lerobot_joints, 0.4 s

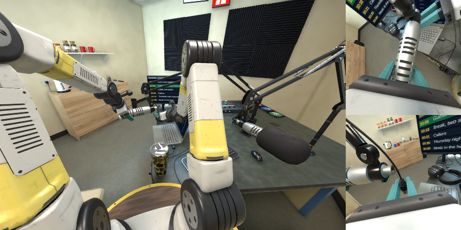R joints -4 29 -16 122 128 50 25, 714 -96 267, 81 49 -33, 50 -86 -6, 20. L joints 12 14 22 114 -12 17 114, 656 77 314, 57 -23 -79, -82 -23 -52, 52. Camera -47 -23 661, 86 -22 -47, -25 -97 0
{"right_j1.pos": -4.5, "right_j2.pos": 29.4, "right_j3.pos": -15.7, "right_j4.pos": 122.2, "right_j5.pos": 128.3, "right_j6.pos": 50.1, "right_j7.pos": 25.2, "right_grip.pos": 18, "left_j1.pos": 12.1, "left_j2.pos": 14.0, "left_j3.pos": 21.6, "left_j4.pos": 114.4, "left_j5.pos": -11.6, "left_j6.pos": 17.3, "left_j7.pos": 113.7, "left_grip.pos": 47}

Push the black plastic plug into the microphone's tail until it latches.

{"right_j1.pos": 3.8, "right_j2.pos": 31.4, "right_j3.pos": -11.0, "right_j4.pos": 119.3, "right_j5.pos": 120.3, "right_j6.pos": 58.9, "right_j7.pos": 46.5, "right_grip.pos": 0, "left_j1.pos": 11.9, "left_j2.pos": 14.1, "left_j3.pos": 21.4, "left_j4.pos": 114.4, "left_j5.pos": -11.6, "left_j6.pos": 17.2, "left_j7.pos": 114.2, "left_grip.pos": 38}
